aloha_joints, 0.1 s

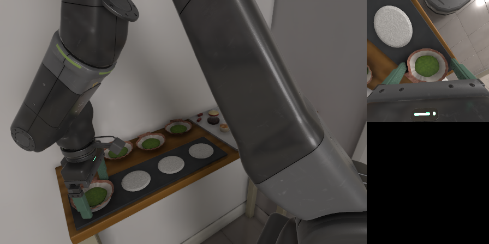R joints -19 41 92 0 47 -17, 529 96 33, 0 0 -100, -59 81 0, 107. Torso joints 482. Base. Camera 104 265 443, 54 -68 -49, -80 -60 -6
[-0.339, 0.716, 1.608, 0.001, 0.817, -0.295, 0.97, 0.482, 0.000, 0.000, 0.000]

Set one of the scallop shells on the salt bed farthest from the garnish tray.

[-0.338, 0.715, 1.607, 0.002, 0.819, -0.295, 0.97, 0.482, 0.000, 0.000, 0.000]
